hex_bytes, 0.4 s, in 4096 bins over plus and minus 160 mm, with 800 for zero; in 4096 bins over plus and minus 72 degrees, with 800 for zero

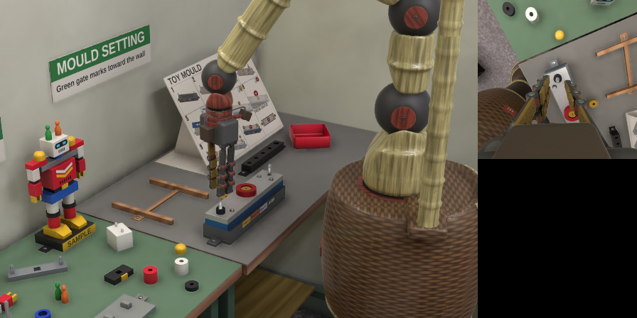R -47 861 1738, -1 100 0, -64 -1 76, 31. Base. Camera 1017, 0 42 91, 100 0 0

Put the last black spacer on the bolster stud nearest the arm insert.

800809796800800800B5B800800800
